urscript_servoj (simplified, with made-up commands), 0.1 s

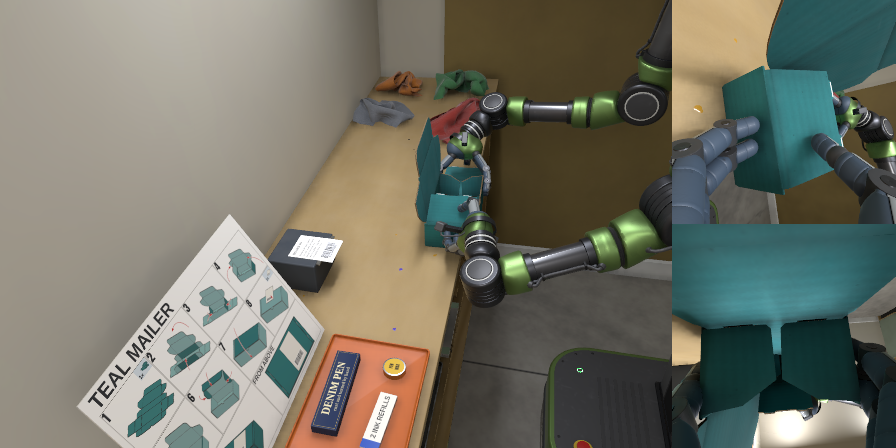R joints 11 2 82 65 -60 165, 519 -101 898, -6 84 -54, -100 -6 0, 115, tips 0 -74 145, 12 58 147, -12 58 150. L joints 17 1 75 100 -101 52, 503 109 936, 40 -82 -41, -24 -52 82, 47, tips 0 34 146, 12 -30 146, -12 -31 147. Torso joints 725. Base. Camera 388 1133 1674, 30 -76 -58, -95 -30 -10
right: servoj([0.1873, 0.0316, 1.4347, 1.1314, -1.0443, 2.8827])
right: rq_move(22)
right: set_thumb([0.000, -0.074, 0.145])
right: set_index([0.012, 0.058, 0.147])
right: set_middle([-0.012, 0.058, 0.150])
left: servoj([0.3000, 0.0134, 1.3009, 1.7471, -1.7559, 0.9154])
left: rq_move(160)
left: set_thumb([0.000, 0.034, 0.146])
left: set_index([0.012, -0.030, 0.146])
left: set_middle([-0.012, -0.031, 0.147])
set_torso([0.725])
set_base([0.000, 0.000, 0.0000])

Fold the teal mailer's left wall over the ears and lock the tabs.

right: servoj([0.1859, 0.0299, 1.4351, 1.1329, -1.0386, 2.8819])
right: rq_move(52)
right: set_thumb([0.000, -0.060, 0.150])
right: set_index([0.012, 0.031, 0.147])
right: set_middle([-0.012, 0.050, 0.151])
left: servoj([0.2548, -0.0324, 1.4415, 1.6046, -1.6576, 0.9428])
left: rq_move(195)
left: set_thumb([0.000, 0.028, 0.145])
left: set_index([0.012, -0.026, 0.145])
left: set_middle([-0.012, -0.026, 0.146])
set_base([0.000, 0.000, -0.0001])
